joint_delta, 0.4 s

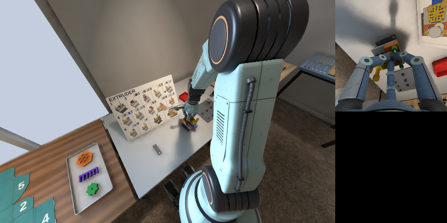R joints 31 14 126 10 32 12, 304 -198 870, 1 0 -100, 62 -79 1, 12, tips 0 -11 146, 14 8 147, -13 7 147. Torso joints 221. Base. Head -36 51. Camera 37 165 1463, 51 -37 -78, -59 -81 0

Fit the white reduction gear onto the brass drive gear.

R500500500500500500510t500492500i503502500m497503500 E501500
